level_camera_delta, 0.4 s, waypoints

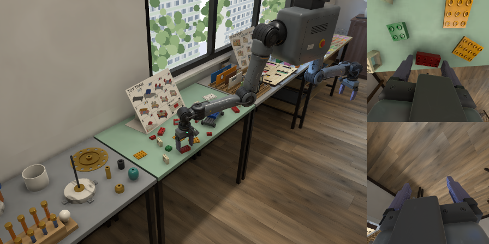R 1165 1003 1899, 0 100 0, 33 0 -94, 94. L 10 1045 1361, 1 100 0, 83 -1 56, 75. Base. Camera 1080, 0 54 84, 100 0 0

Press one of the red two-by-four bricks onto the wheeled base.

R500500500 L500503500500500500490 B500500500
